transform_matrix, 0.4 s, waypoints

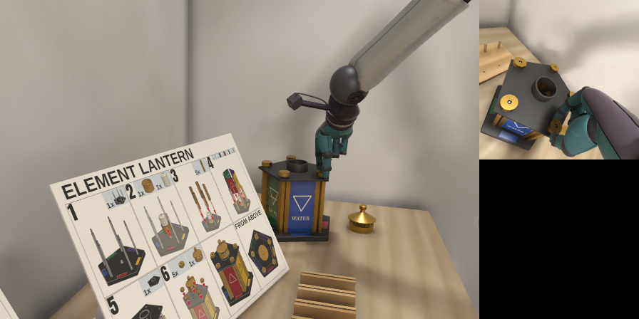R 449 -192 965, 0 0 -100, 21 -98 0, 9, tips 12 30 124, 19 63 125, 7 45 69, -10 42 62, -21 40 56. Base. Camera 432 821 1255, 20 -94 -26, -98 -21 3
matrix: 0.977 0.212 -0.001 0.449 0.212 -0.977 0.002 -0.192 0.000 -0.002 -1.000 0.965; gripper: 0.009; thumb: 0.012 0.030 0.124; index: 0.019 0.063 0.125; middle: 0.007 0.045 0.069; ring: -0.010 0.042 0.062; little: -0.021 0.040 0.056
base: 0.000 0.000 0.000

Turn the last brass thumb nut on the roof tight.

gripper: 0.013; thumb: 0.017 0.026 0.124; index: 0.015 0.067 0.125
